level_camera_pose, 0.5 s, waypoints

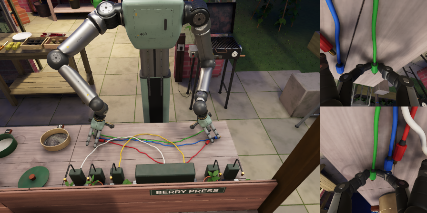R -406 1018 835, -33 94 4, -9 1 -100, 11, tips 0 -16 145, 23 101 130, 0 12 146, -23 100 131. L 287 1018 869, 31 94 15, -43 -1 91, 11, tips 0 17 144, 23 -101 131, 0 -11 146, -23 -99 133. Base. Camera 1037, 0 69 73, 100 1 0
R398755459467594504491501400011t500500500i500500500m500500500r500500500 L572755467531594515457499591011t500500500i500500500m500500500r500500500 B500500500

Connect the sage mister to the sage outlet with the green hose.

R398752459467594502495500400000t500512496i500487510m500485493r500488508 L572751467532594513462500593000t500477488i500512509m500534479r500510507
